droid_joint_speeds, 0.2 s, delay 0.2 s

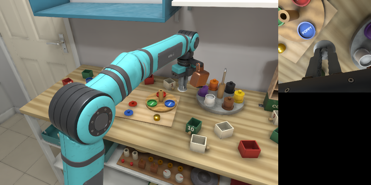R joints 32 9 87 0 85 111, 643 -362 126, 0 1 -100, 60 -80 -1, 13. Camera -154 -244 641, 82 10 -57, 8 -100 -6

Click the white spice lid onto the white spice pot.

[0.23, 0.21, -0.24, 0.00, 0.02, -0.23, 1.00]
